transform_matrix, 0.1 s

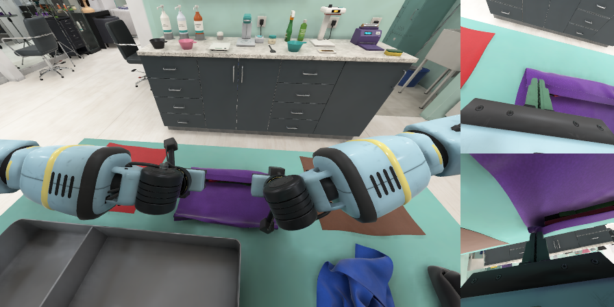R 494 -113 865, 71 -6 -70, 10 100 1, 2. L 518 110 863, 71 -9 -70, -11 -99 1, 2. Base. Head 0 46. Camera 210 0 1266, 70 0 -72, 0 -100 0
right matrix: -0.695 0.098 0.712 0.494 0.075 0.995 -0.063 -0.113 -0.715 0.010 -0.699 0.865; gripper: 0.002
left matrix: 0.698 -0.114 0.707 0.518 -0.072 -0.993 -0.089 0.110 0.713 0.011 -0.701 0.863; gripper: 0.002
base: 0.000 0.000 0.000
head: -0.001 0.801

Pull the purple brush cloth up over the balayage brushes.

right matrix: -0.695 0.099 0.712 0.493 0.075 0.995 -0.066 -0.113 -0.715 0.007 -0.699 0.862
left matrix: 0.692 -0.114 0.713 0.516 -0.071 -0.993 -0.090 0.110 0.719 0.011 -0.695 0.860; gripper: 0.003
